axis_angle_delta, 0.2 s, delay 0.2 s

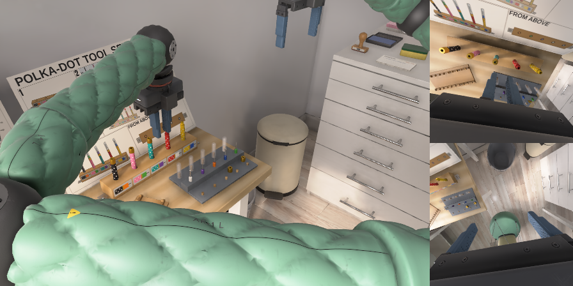R 636 -81 308, 0 0 -100, 0 -100 0, 110. L 748 251 124, 2 0 -100, 13 -99 0, 21. Camera 108 635 620, 61 -53 -59, -65 -76 1

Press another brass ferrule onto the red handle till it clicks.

right position: 0.0 0.0 0.0; rotation: 0.82 -0.56 0.09 0.1
left position: -6.5 -6.6 0.0; rotation: -0.10 0.72 0.68 1.0
